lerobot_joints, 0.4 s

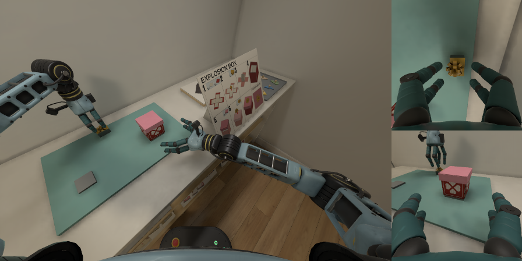R joints 40 37 -65 116 -139 21 -80, 466 84 872, 43 87 -23, 90 -45 0, 112, tips 19 -70 129, 19 71 129, -19 70 129, -19 -70 128. L joints 87 63 -80 77 -93 96 57, 522 429 881, 0 0 -100, 72 69 0, 51, tips 19 34 131, 19 -33 131, -19 -33 131, -19 34 131. Torso joints 585. Base. Camera 131 1 1282, 66 0 -75, 0 -100 0
{"right_j1.pos": 40.0, "right_j2.pos": 37.1, "right_j3.pos": -65.3, "right_j4.pos": 115.5, "right_j5.pos": -138.5, "right_j6.pos": 20.6, "right_j7.pos": -79.8, "right_grip.pos": 100, "right_thumb_x.pos": 18.5, "right_thumb_y.pos": -70.5, "right_thumb_z.pos": 128.5, "right_index_x.pos": 18.6, "right_index_y.pos": 70.7, "right_index_z.pos": 128.8, "right_middle_x.pos": -18.6, "right_middle_y.pos": 70.4, "right_middle_z.pos": 128.6, "right_ring_x.pos": -18.6, "right_ring_y.pos": -69.9, "right_ring_z.pos": 128.3, "left_j1.pos": 86.5, "left_j2.pos": 63.3, "left_j3.pos": -79.7, "left_j4.pos": 76.7, "left_j5.pos": -93.4, "left_j6.pos": 96.4, "left_j7.pos": 56.8, "left_grip.pos": 46, "left_thumb_x.pos": 18.9, "left_thumb_y.pos": 33.8, "left_thumb_z.pos": 131.1, "left_index_x.pos": 18.6, "left_index_y.pos": -33.4, "left_index_z.pos": 131.2, "left_middle_x.pos": -18.6, "left_middle_y.pos": -33.3, "left_middle_z.pos": 131.2, "left_ring_x.pos": -18.6, "left_ring_y.pos": 33.8, "left_ring_z.pos": 131.4, "t1.pos": 584.8, "forward.pos": 0.0, "left.pos": 0.0, "turn_left.pos": 0.0}

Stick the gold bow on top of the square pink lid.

{"right_j1.pos": 40.0, "right_j2.pos": 37.1, "right_j3.pos": -65.3, "right_j4.pos": 115.6, "right_j5.pos": -138.6, "right_j6.pos": 20.6, "right_j7.pos": -79.8, "right_grip.pos": 100, "right_thumb_x.pos": 18.5, "right_thumb_y.pos": -70.0, "right_thumb_z.pos": 128.6, "right_index_x.pos": 18.6, "right_index_y.pos": 70.8, "right_index_z.pos": 128.7, "right_middle_x.pos": -18.6, "right_middle_y.pos": 70.8, "right_middle_z.pos": 128.8, "right_ring_x.pos": -18.6, "right_ring_y.pos": -70.0, "right_ring_z.pos": 128.3, "left_j1.pos": 83.8, "left_j2.pos": 63.8, "left_j3.pos": -80.4, "left_j4.pos": 78.1, "left_j5.pos": -93.8, "left_j6.pos": 93.2, "left_j7.pos": 57.4, "left_grip.pos": 38, "left_thumb_x.pos": 18.9, "left_thumb_y.pos": 30.4, "left_thumb_z.pos": 130.6, "left_index_x.pos": 18.6, "left_index_y.pos": -29.1, "left_index_z.pos": 130.7, "left_middle_x.pos": -18.6, "left_middle_y.pos": -29.0, "left_middle_z.pos": 130.6, "left_ring_x.pos": -18.6, "left_ring_y.pos": 28.9, "left_ring_z.pos": 130.9, "t1.pos": 584.9, "forward.pos": 0.0, "left.pos": 0.0, "turn_left.pos": 0.0}
